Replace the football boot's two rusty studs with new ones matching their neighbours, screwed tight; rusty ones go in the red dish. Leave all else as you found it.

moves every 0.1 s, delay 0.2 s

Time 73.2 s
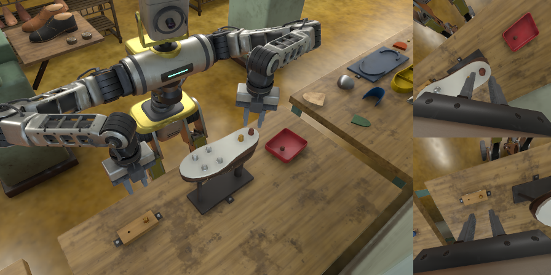C548 R453674353500600500582500557030e382625368 L533656402500600500599500483030e576615459

R500552500
R500547501500502500500
R500534500
R500521500
R500510500
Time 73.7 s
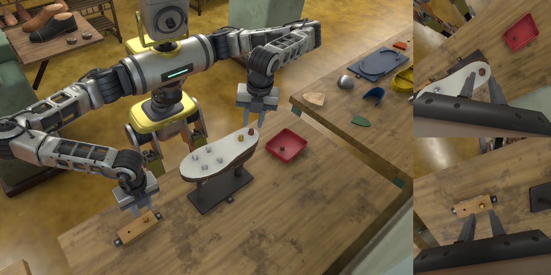C548 R453699353500600500584500554030e383632367 L533656402500600500599500483030e576615459

hold
hold
hold
R500504500 L500505500500504500500
R500509500 L500509500500509499500
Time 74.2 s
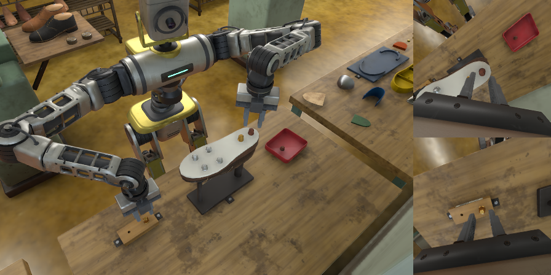C548 R453703353500600500584500554030e383633366 L533656402500600500599500483030e576615459

R500512500 L500512500500510499500
R500513499 L500513500500510500500
R500511500 L500512500500510500500
R501508500 L500510500500510500500
R500507500e502498499 L500508500500509500500
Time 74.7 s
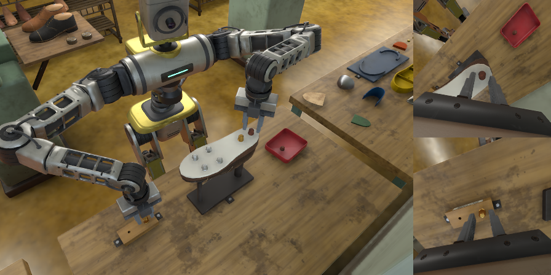C548 R453708353500600500584500554030e384635366 L534661402501600500594499467030e577618458

R500506500 L500506499500509500500
R500503500 L500503500
L500501500
hold
R500500500
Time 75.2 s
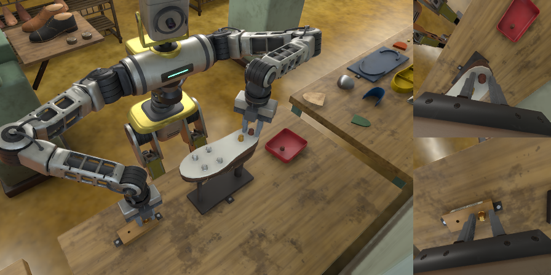C548 R453711353500600500584500554030e385635365 L534664402500600500590499456030e578620458

R500500500500500500470 L500500500500500500470
hold
hold
L500500500
L500500500500496500500
L500500500500476500500
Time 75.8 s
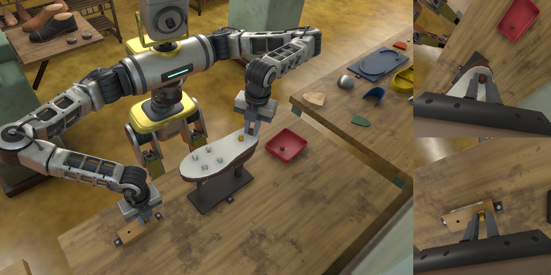C548 R453711353500600500584500554016e385635365 L533664402500600500590499456016e578620458

L500500500500453500500e498490503
L500500500500441500500
L500500500500439500500
L500500500500439501500e498489504
L500500500500440501500
